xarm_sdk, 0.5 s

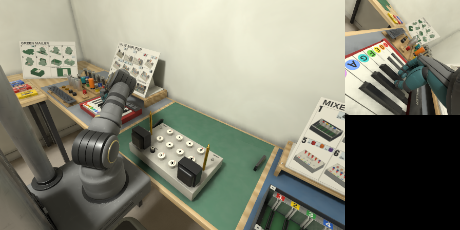R 394 529 56, 2 12 -99, 3 99 12, 16, tips 12 26 104, 18 54 105, 3 55 106. Base. Camera -90 -382 610, 66 51 -56, 64 -77 5
arm.set_servo_cartesian([394.0, 528.5, 56.4, 173.1, 0.9, 177.9])
arm.set_gripper_position(170)
arm.move_thumb(12.4, 25.9, 103.9)
arm.move_index(17.8, 54.5, 105.3)
arm.move_middle(3.1, 54.9, 105.7)
base.move(0.0, 0.0, 0.0)

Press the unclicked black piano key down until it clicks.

arm.set_servo_cartesian([394.7, 518.9, 75.0, 182.6, 0.1, 179.8])
arm.set_gripper_position(211)
arm.move_thumb(13.3, 22.0, 104.1)
arm.move_index(17.8, 54.8, 105.3)
arm.move_middle(3.1, 55.1, 106.2)
base.move(0.0, 0.1, 0.0)
